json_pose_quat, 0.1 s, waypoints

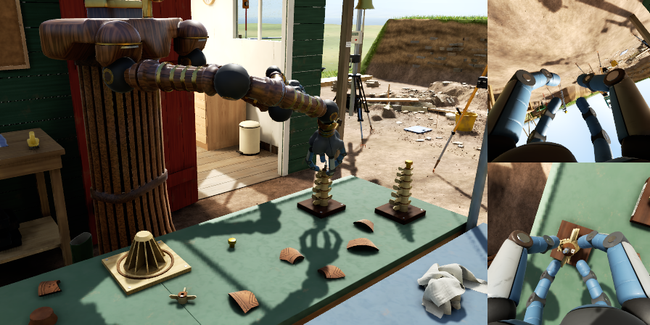R 732 173 200, -7 46 -88, 53 -73 -43, 51, tips 0 -35 179, 35 0 179, 0 35 178, -36 0 179. L 431 852 305, 38 66 -64, -92 34 -20, 48, tips 0 34 179, 34 0 179, 0 -34 179, -34 0 179. Base. Camera 1078 -1436 769, -38 87 -33, 92 40 0
{"right": {"position": [0.732, 0.173, 0.200], "rotation": [0.239, -0.930, -0.276, -0.035], "gripper": 0.051, "thumb": [0.000, -0.035, 0.179], "index": [0.035, 0.000, 0.179], "middle": [0.000, 0.035, 0.178], "ring": [-0.036, 0.000, 0.179]}, "left": {"position": [0.431, 0.852, 0.305], "rotation": [0.390, -0.551, 0.720, 0.161], "gripper": 0.048, "thumb": [0.000, 0.034, 0.179], "index": [0.034, 0.000, 0.179], "middle": [0.000, -0.034, 0.179], "ring": [-0.034, 0.000, 0.179]}, "base": [0.000, 0.000, 0.000]}

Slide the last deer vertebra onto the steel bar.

{"right": {"position": [0.725, 0.109, 0.257], "rotation": [0.261, -0.941, -0.207, -0.065], "gripper": 0.049, "thumb": [0.000, -0.033, 0.179], "index": [0.033, 0.000, 0.179], "middle": [0.001, 0.034, 0.178], "ring": [-0.034, 0.000, 0.178]}, "left": {"position": [0.430, 0.851, 0.305], "ring": [-0.033, 0.000, 0.179]}}
